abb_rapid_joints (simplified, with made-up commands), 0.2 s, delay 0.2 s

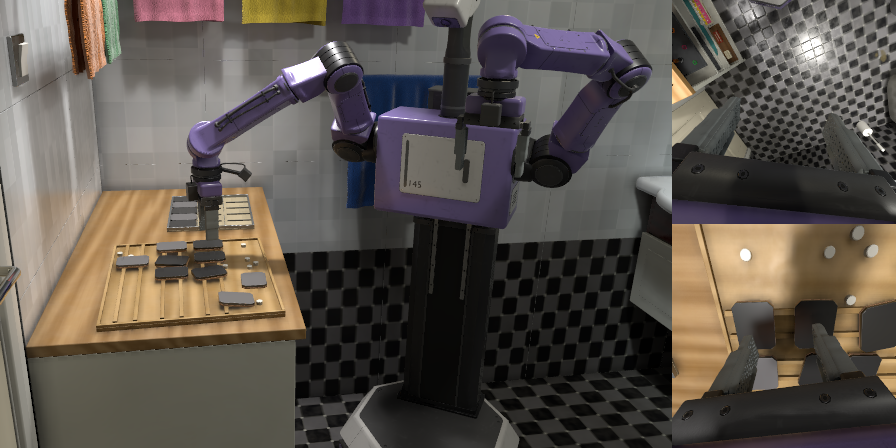R joints 137 -12 -49 108 64 -66 -2, 420 -466 72, 0 -1 -100, 70 71 -1, 62. L joints 152 28 49 84 0 -117 77, 486 172 318, 0 0 -100, 0 100 0, 94. Torso joints 652. Base. Camera 1651 367 597, -87 -36 -33, -39 92 3
T_ROB_R: MoveAbsJ [137.4,-11.7,-48.6,108.4,64.2,-66.5,-2.3], v10, fine, tool0;
T_ROB_R: g_MoveTo 62.1;
T_ROB_L: MoveAbsJ [152.2,27.5,48.6,83.6,0.5,-116.6,76.7], v10, fine, tool0;
T_ROB_L: g_MoveTo 94.0;
Set_torso [651.8];
Set_base [0.0,0.0,0.0];

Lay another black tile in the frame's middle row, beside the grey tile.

T_ROB_R: MoveAbsJ [133.6,-12.2,-38.3,94.0,60.3,-68.2,13.3], v300, fine, tool0;
T_ROB_L: MoveAbsJ [152.2,27.5,48.6,83.7,0.4,-116.5,76.7], v10, fine, tool0;
Set_base [0.1,0.0,0.0];
